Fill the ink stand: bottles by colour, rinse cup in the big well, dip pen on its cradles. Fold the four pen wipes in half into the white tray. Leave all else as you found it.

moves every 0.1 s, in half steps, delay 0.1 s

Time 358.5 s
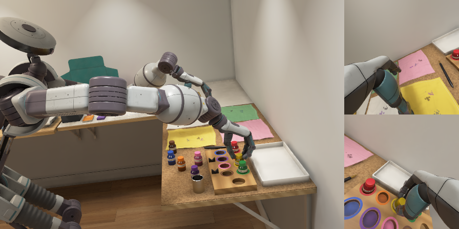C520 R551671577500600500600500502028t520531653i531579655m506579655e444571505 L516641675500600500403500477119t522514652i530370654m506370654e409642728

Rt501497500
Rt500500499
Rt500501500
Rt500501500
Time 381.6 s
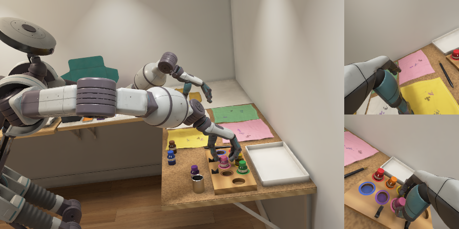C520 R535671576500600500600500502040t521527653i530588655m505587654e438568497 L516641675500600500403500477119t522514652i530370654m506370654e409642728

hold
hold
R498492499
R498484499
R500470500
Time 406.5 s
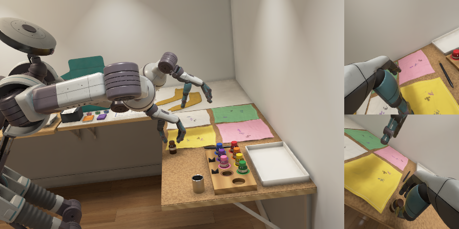C520 R481670633500600500600500502041t521527653i530589655m506589654e454566527 L516641675500600500403500477119t522514652i530370654m506370654e409642728

R500514500
R500508500
hold
hold
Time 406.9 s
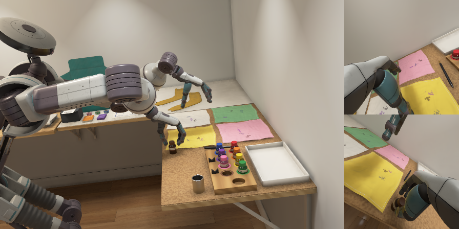C520 R480673633500600500600500502041t521527653i530589655m506589654e454568528 L516641675500600500403500477119t522514652i530370654m506370654e409642728

hold
Rt500504500i500496500m500497500
Rt500505500i500494500m500495500
Rt500505500i500494500
Rt500505500i500494500m500495500
Rt500504500i500494500m500495500
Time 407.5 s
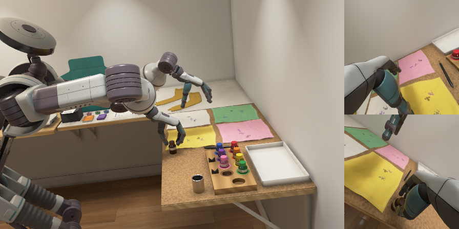C520 R480673633500600500600500502032t521532653i530584655m506585654e454568527 L516641675500600500403500477119t522514652i530370654m506370654e409642728

Rt500504500i500494500m500495500
Rt500504500i500494500m500495500
Rt500505500i500494500m500495500
Rt500499500i500499500m500495500
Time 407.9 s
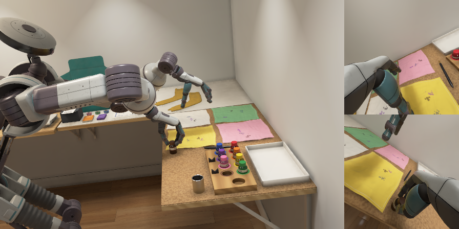C520 R480673633500600500600500502023t522535653i530578655m506580654e454568527 L516641675500600500403500477119t522514652i530370654m506370654e409642728

Rm500495500
Ri500500499m500495500
Rt500508498i500494498m500500499
Rt501513497i500492498m500500499
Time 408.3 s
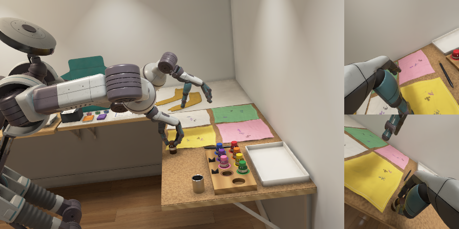C520 R480672633500600500600500502021t521534654i530576655m506574655e454568527 L516641675500600500403500477119t522514652i530370654m506370654e409642728

Rt500510498i500494499m500501499
Rt501509498i499494499m500499499
Rt501510498i499493498m500497499
Ri499492498
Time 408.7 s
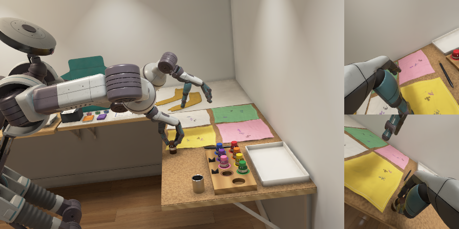C520 R480672633500600500600500502019t521536653i530575655m506576654e454568527 L516641675500600500403500477119t522514652i530370654m506370654e409642728

Rt502511498
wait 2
Ri500492497
Rt502512497
Ri500491497
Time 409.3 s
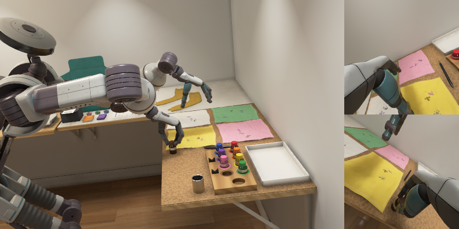C520 R480672633500600500600500502018t521536654i530575655m506575654e454568527 L516641675500600500403500477119t522514652i530370654m506370654e409642728

hold
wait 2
R500494500t502513497
R500484500
R500470500i499490497e494486493
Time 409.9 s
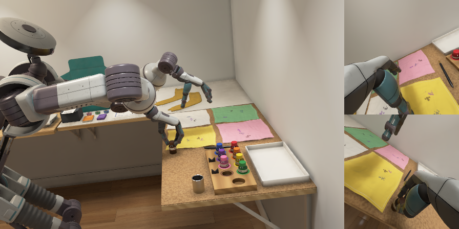C520 R480672633500600500600500502018t521537654i530575655m506575654e454567527 L516641675500600500403500477119t522514652i530370654m506370654e409642728

R499458502m500497499e493484490
R497442501t502513497
R501432498
R511432485
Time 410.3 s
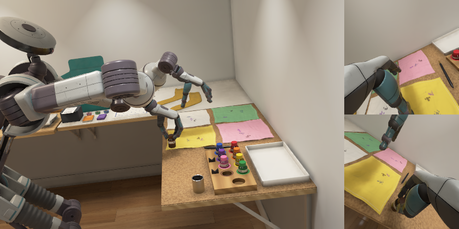C520 R480662633500600500600500502018t521537654i530575655m505575654e453563525 L516641675500600500403500477119t522514652i530370654m506370654e409642728

R525438469
R538460449
R549484434e470504436
R554498428e469518431
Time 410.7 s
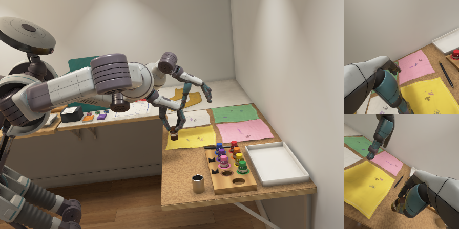C520 R486652626500600500600500502018t521537654i530575655m505575654e448557518 L516641675500600500403500477119t522514652i530370654m506370654e409642728

R554500428e469514438
R554498430e468506444
R554498430e469510447
R554500430
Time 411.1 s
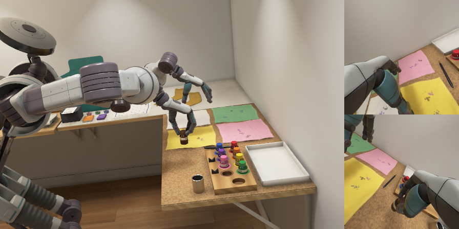C520 R496652613500600500600500502018t521537654i530575655m505575654e442559505 L516641675500600500403500477119t522514652i530370654m506370654e409642728

R554500428
R554500428
R554500428
R554498430
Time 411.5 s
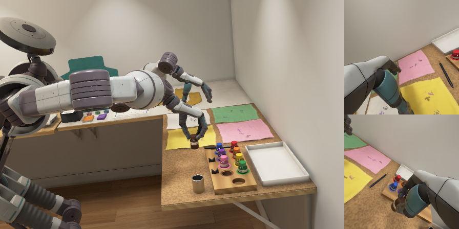C520 R508652596499600500600501502018t521537654i530575655m505575654e436562496 L516641675500600500403500477119t522514652i530370654m506370654e409642728

R554498430e474514464
R554498430e477518468
R554502428
R554500428
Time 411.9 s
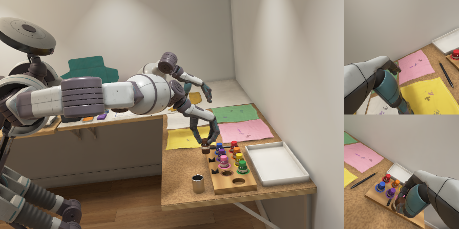C520 R519652582499600500600501502018t521537654i530575655m505575654e431564489 L516641675500600500403500477119t522514652i530370654m506370654e409642728

R554500430
R551498435
R547502440501500498500
R538514449
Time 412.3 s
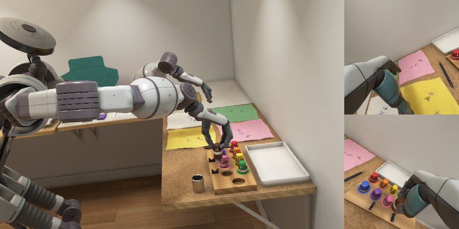C520 R530652568499600500600501502018t521537654i530575655m505575654e428566485 L516641675500600500403500477119t522514652i530370654m506370654e409642728

R528528462
R516538479e504518500
R506540492e504520500
R501538498e507518503
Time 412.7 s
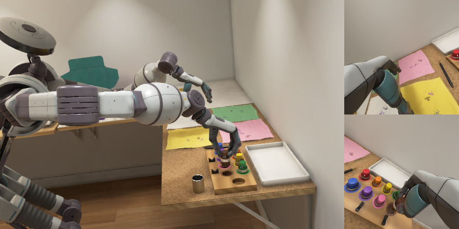C520 R535658561499600500600501502018t521537654i530575655m505575654e427568484 L516641675500600500403500477119t522514652i530370654m506370654e409642728

R500530500
R500520500
R500514500
hold
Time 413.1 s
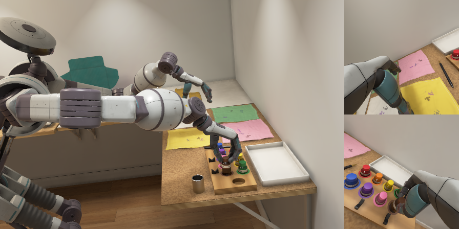C520 R535664561500600500600500502018t521537654i530575655m505575654e428571485 L516641675500600500403500477119t522514652i530370654m506370654e409642728

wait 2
R499500502
R499502502
R498506504
R499508502
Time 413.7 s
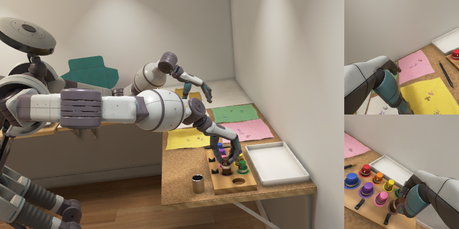C520 R535664561500600500600500502018t521537654i530575655m505575654e429571485 L516641675500600500403500477119t522514652i530370654m506370654e409642728

R499510502
R500510500
R500512500
R500512500
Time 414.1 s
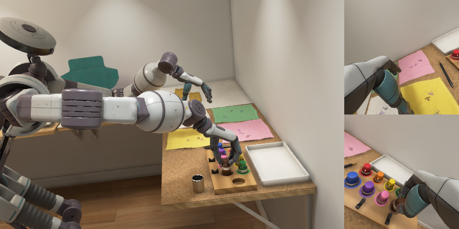C520 R535666561500600500600500502018t521537654i530575655m505575654e429572486 L516641675500600500403500477119t522514652i530370654m506370654e409642728

R500512500
R500510500
R500510500
R500510500
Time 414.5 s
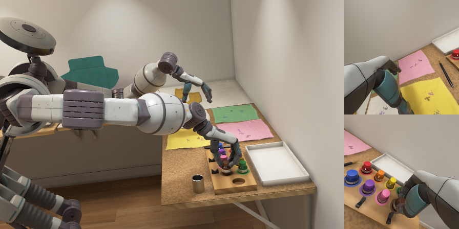C520 R535669561500600500600500502018t521537654i530575655m505575654e430572486 L516641675500600500403500477119t522514652i530370654m506370654e409642728

R500510500
R500508500t501513497i500489497
R500500500
hold
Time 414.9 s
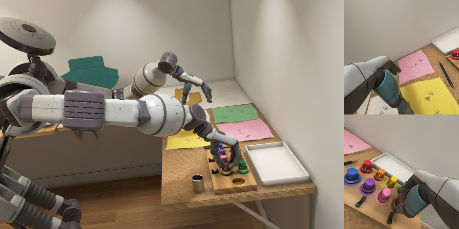C520 R535671561500600500600500502018t521537654i530575655m505575654e430573486 L516641675500600500403500477119t522514652i530370654m506370654e409642728

hold
hold
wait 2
Rt503513497
Rt501506499i500495499m500499500
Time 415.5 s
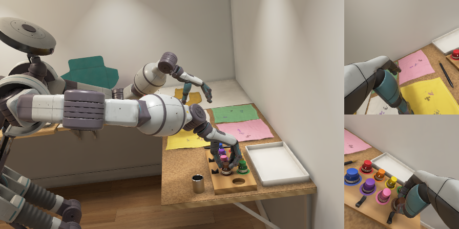C520 R535671561500600500600500502018t520536654i530574655m505575654e430573486 L516641675500600500403500477119t522514652i530370654m506370654e409642728

Rt499500500i500501500m500501500
Rt500499500
Rm500501500
Rt500499500i500501500m500501500
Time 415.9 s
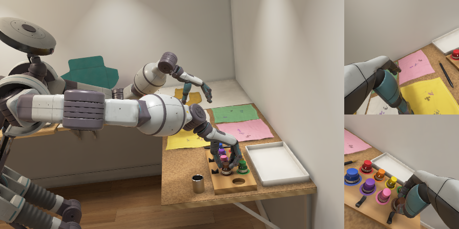C520 R535671561500600500600500502020t520535654i530576655m505576655e430573486 L516641675500600500403500477119t522514652i530370654m506370654e409642728

Rt500499500i500502500m500502500
Rt501495500i500506500m500506500
Rt501492499i500510499m500509500
Rt501491499i500511499m500511500
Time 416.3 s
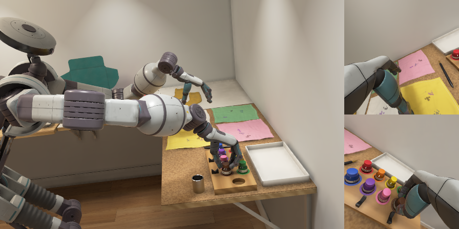C520 R535671561500600500600500502024t520533654i530578655m505578655e430573486 L516641675500600500403500477119t522514652i530370654m506370654e409642728

Rt501496500
hold
Rt500501500
Rt500501500
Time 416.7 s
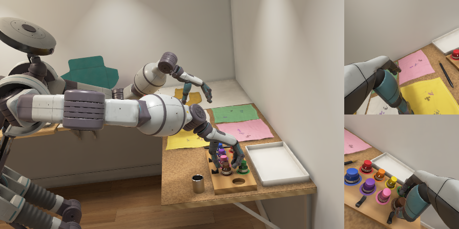C520 R535671561500600500600500502042t521526653i530589654m505588655e430573486 L516641675500600500403500477119t522514652i530370654m506370654e409642728

Ri499500500
hold
hold
hold
